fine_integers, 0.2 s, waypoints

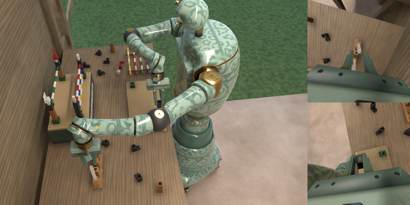R 271 159 192, 0 51 -86, 100 -1 -1, 21. L 606 466 208, 0 11 -99, 100 0 0, 30. Base. Camera 422 1055 1188, -9 -67 -74, -99 14 0
27082,15856,19182,-19355,-19080,-5173,2146,60601,46581,20787,-21691,-21630,-1171,3030,0,0,0

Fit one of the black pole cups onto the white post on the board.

27167,15811,11319,-19332,-19113,-5104,1155,60698,46629,19478,-21515,-21762,-1193,3030,23,-23,-6
